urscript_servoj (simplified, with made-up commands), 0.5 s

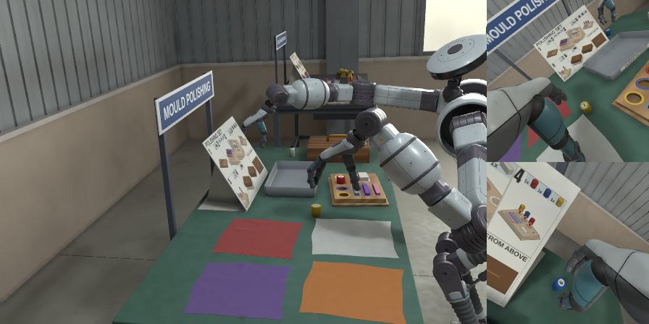R joints 131 5 -88 54 70 -67 40, 995 129 109, -2 -1 -100, 98 21 -2, 54, tips 21 21 153, 30 95 155, 6 95 155. L joints 17 63 59 121 77 -98 7, 490 610 146, 0 0 -100, -100 0 0, 119, tips 21 14 152, 30 -130 154, 6 -130 154. Torso joints 293. Base. Camera 111 2077 733, 41 -85 -31, -91 -42 -6
right: servoj([2.2806, 0.0943, -1.5389, 0.9392, 1.2303, -1.1628, 0.7010])
right: rq_move(140)
right: set_thumb([0.021, 0.021, 0.153])
right: set_index([0.030, 0.095, 0.155])
right: set_middle([0.006, 0.095, 0.155])
left: servoj([0.2948, 1.0995, 1.0227, 2.1105, 1.3458, -1.7035, 0.1258])
left: rq_move(0)
left: set_thumb([0.021, 0.014, 0.152])
left: set_index([0.030, -0.130, 0.154])
left: set_middle([0.006, -0.130, 0.154])
set_torso([0.293])
set_base([0.000, 0.000, 0.0000])

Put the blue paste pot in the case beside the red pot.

right: servoj([2.2297, 0.0562, -1.5381, 0.8499, 1.1951, -1.1018, 0.6650])
left: servoj([0.2953, 1.0987, 1.0234, 2.1100, 1.3467, -1.7032, 0.1256])
set_base([0.000, 0.000, -0.0002])
